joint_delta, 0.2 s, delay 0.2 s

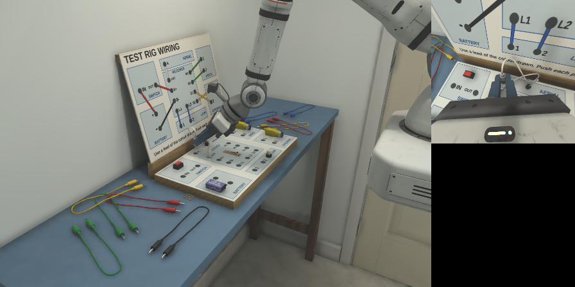R joints -5 51 117 -19 -34 5, 656 94 892, 67 25 -70, 35 -94 0, 10. Torso joints 613. Base. Camera 91 908 1346, 48 -77 -43, -85 -53 0

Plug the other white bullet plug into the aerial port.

R499516494505491495490 B500500500
